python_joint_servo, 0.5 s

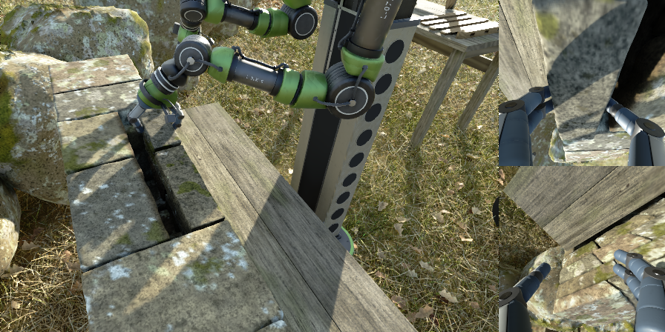R joints 6 -25 132 -43 -104 -72, 325 -334 927, 28 -13 -95, 49 87 2, 93, tips 0 -56 145, 12 55 147, -12 54 147. L joints -30 -1 107 -9 -58 -141, 490 -42 913, 9 -35 -93, 100 1 9, 63, tips 0 37 145, 12 -43 147, -12 -43 147. Torso joints 693. Base. Camera 620 675 1389, -38 -65 -65, -88 46 5
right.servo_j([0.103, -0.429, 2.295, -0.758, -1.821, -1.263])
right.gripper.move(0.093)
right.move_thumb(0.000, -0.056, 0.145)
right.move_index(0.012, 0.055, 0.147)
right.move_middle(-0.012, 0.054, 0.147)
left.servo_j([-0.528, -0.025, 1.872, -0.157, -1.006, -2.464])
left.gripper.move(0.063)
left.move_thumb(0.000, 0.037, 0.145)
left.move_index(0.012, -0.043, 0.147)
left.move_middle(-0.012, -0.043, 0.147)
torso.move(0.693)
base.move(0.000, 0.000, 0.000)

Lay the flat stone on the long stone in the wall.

right.servo_j([0.102, -0.430, 2.296, -0.758, -1.820, -1.262])
right.move_middle(-0.012, 0.055, 0.146)
left.servo_j([-0.528, -0.028, 1.844, -0.160, -0.976, -2.459])
left.gripper.move(0.048)
left.move_thumb(0.000, 0.007, 0.136)
left.move_index(0.012, -0.017, 0.143)
left.move_middle(-0.012, -0.016, 0.142)
